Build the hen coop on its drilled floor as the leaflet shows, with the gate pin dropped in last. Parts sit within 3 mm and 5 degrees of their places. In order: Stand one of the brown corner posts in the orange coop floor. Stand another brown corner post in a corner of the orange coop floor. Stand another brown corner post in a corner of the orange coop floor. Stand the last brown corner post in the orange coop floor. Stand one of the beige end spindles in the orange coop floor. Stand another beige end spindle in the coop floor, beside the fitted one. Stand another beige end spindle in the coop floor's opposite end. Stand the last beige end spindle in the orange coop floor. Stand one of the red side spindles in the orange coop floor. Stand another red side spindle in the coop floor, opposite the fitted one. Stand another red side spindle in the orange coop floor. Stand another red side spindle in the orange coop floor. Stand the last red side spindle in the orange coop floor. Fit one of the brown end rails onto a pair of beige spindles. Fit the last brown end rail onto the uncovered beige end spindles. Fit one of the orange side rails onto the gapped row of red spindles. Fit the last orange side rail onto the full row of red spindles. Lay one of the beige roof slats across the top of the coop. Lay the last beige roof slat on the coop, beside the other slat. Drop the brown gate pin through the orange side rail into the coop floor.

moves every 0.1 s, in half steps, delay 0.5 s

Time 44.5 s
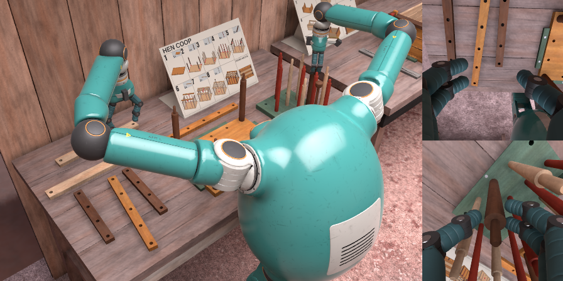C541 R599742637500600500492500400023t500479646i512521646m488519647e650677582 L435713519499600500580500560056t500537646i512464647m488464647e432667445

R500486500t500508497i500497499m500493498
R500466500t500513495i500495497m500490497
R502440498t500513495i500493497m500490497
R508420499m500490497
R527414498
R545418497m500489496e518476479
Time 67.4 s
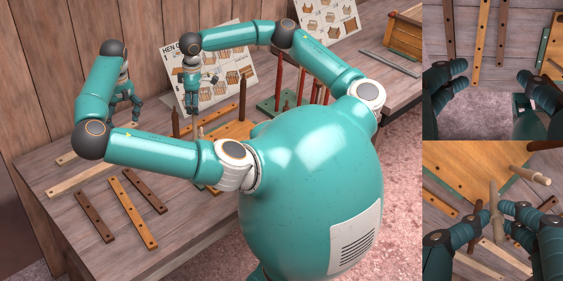C541 R483730552501600496492496400005t500490645i512514646m488510646e555672573 L435713519499600500580500560056t500537646i512464647m488464647e432667445

R499508504
R496514510
R497516508
R498514502
R500514498
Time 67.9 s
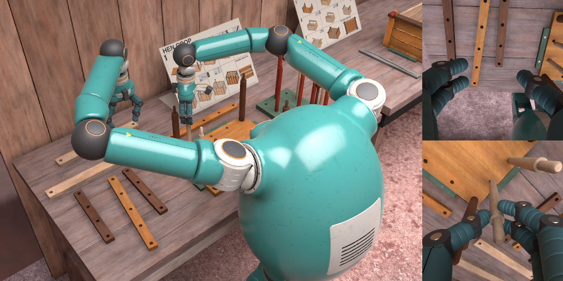C541 R479736550500600496492496400005t500490645i512514646m488510646e552675571 L435713519499600500580500560056t500537646i512464647m488464647e432667445

R500516498
R500518498502500500500
R501518496
R501512496502500500500
hold
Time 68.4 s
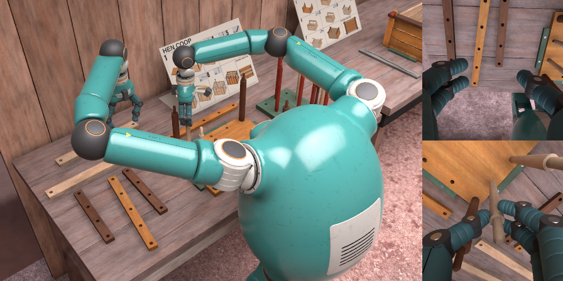C541 R479740552500600496492496400005t500490645i512514646m488510646e551677572 L435713519500600500580500560056t500537646i512464647m488464647e432667445

hold
hold
R500502502t500504499i500496499m500497499
R500500502t500499500i500500501m500500501
R500500500t500498500i500502500m500502500
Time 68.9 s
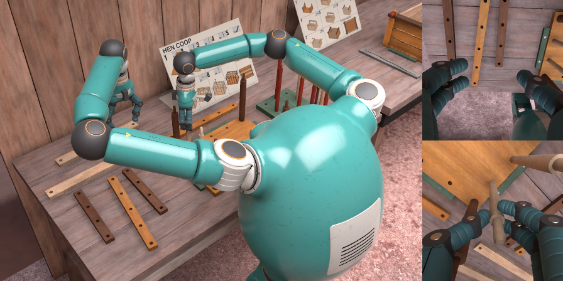C541 R479743551500600497492497400004t500490645i512513646m488510646e551679572 L435713519499600500580500560056t500537646i512464647m488464647e432667445

R500498500t500497500i500503500m500503500
R500482500t500497499i500504499m500504499
R500462500t500491500i500508500m500509500
R502434500t500489500i500508500m500510500e505460493
R506414501i500504500e508450489
R512400502i500501500e514446490
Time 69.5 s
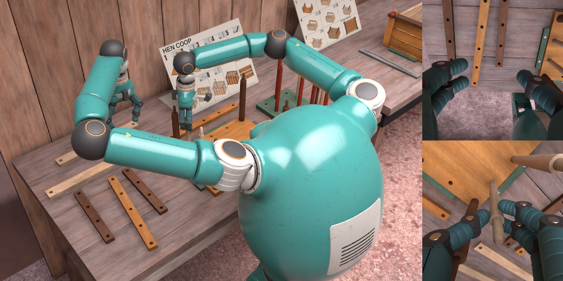C541 R479743551500600497492497400007t500488646i512515647m488511647e551679572 L435713519500600500580500560056t500537646i512464647m488464647e432667445

R520396503e519448495
R535404508e530450505
R549414510
R567438513
R582468520
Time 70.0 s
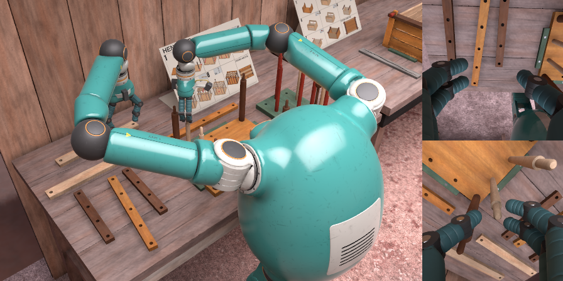C541 R479730551500600497492497400027t500478645i512523646m488521646e552672571 L435713519499600500580500560056t500537646i512464647m488464647e432667445

R592490531500500500500e585490549
R596500542e593494548
R595508550500500498500e594502544
R590512555e591512539
R587510561e592514531
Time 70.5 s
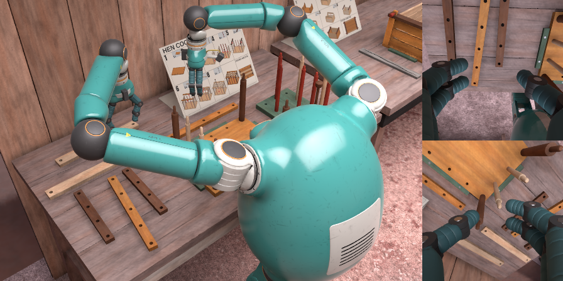C541 R490707553500600498492498400030t500476645i512523646m488523646e562659573 L435713519499600500580500560056t500537646i512464647m488464647e432667445

R587512563e593514524
R587514565
R584516567502500498500
R582516568
R582514568e587514500
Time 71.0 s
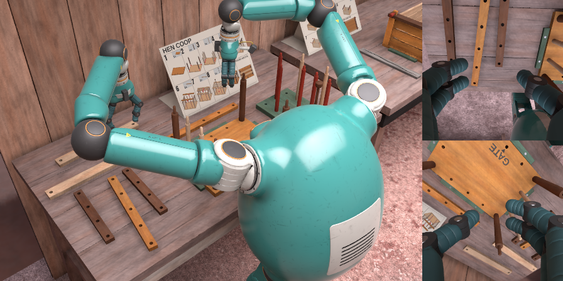C541 R515707565500600498492498400030t500476645i512523646m488523646e587659586 L435713519500600500580500560056t500537646i512464647m488464647e432667445

R584514567500500500500e586514494
R585514565e583516489
R587510565e580512483
R587514563
R589512559502500498500
